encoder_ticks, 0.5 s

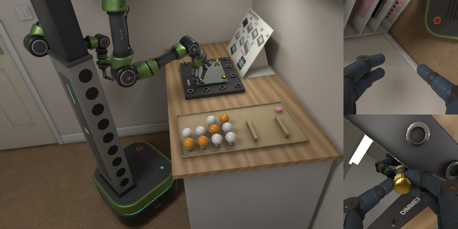R joints 12 -15 116 13 -63 160, 428 -270 865, 0 1 -100, -99 -11 0, 14, tips 0 -16 144, 12 15 146, -12 15 146. L joints -1 -51 132 0 -97 1, 164 219 842, 39 0 -92, -92 0 -39, 46, tips 0 32 145, 12 -31 147, -12 -30 147. Torso joints 692. Base. Camera -439 -1171 1594, 46 65 -61, 75 -65 -12
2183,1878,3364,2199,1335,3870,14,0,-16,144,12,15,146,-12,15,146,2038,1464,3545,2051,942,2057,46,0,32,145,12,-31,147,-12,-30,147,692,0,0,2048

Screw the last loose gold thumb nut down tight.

2259,1934,3317,2462,1093,3366,24,0,-21,145,12,21,146,-12,20,146,2037,1464,3545,2051,942,2058,46,0,33,146,12,-31,147,-12,-31,146,692,0,0,2048
